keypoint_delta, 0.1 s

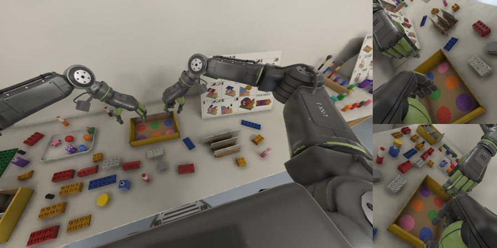R -55 402 390, -1 100 1, -97 -1 -24, 14, tips 15 26 124, 15 68 125, 6 43 74, -10 40 66, -21 39 59. L -233 408 346, -10 99 -3, -96 -10 -25, 71, tips 15 -4 124, 21 -90 125, 4 -90 125, -13 -90 121, -27 -92 108. Base. Head -15 51. Camera 518, 0 78 62, 100 0 0

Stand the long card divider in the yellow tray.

R502500501495500498504500500t500500500i500500500m500500500l500500500 L502500501495499498504500500t500500500i500500500m500500500r500500500l500500500 B500504501
